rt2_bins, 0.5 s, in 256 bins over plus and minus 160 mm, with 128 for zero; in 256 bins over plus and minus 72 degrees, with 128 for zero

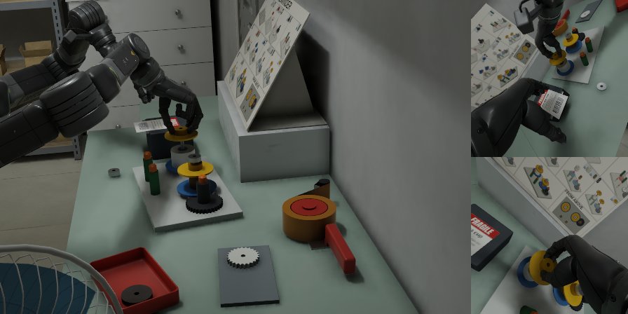R 571 17 984, 0 0 -100, 99 10 0, 23, tips 16 27 124, 24 65 126, 6 66 125, -10 43 56, -22 42 51. L 455 197 1018, -1 0 -100, -81 58 0, 96, tips 15 12 123, 21 -106 124, 4 -106 125, -12 -107 122, -28 -105 102. Base. Camera 442 -1449 1537, 16 90 -40, 98 -19 -4

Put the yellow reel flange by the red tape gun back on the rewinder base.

0 128 128 123 128 128 128 233 128 128 128 128 128 128 128 128 128 128 128 128 128 128 128 128 128 128 128 128 128 0 128 128 128 128 128 128 128 128 128 128 128 128 128 128 128 128 128 128
